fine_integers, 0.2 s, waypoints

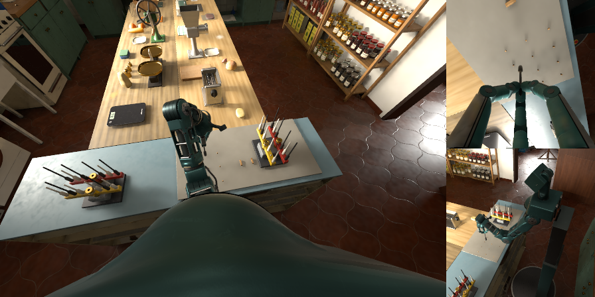R 513 41 186, 1 1 -100, -64 77 0, 0, tips 0 -9 152, 8 5 152, -5 3 152. Base. Camera 99 -7 774, 53 -5 -85, -10 -100 0
51258,4102,18585,-10584,29477,52,0,0,-937,15154,808,466,15192,-536,309,15199,0,0,0

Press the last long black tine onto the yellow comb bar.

50444,-949,19578,-11221,29354,-62,0,0,-217,14770,-232,-99,14552,499,-253,14552,6,-1,-3
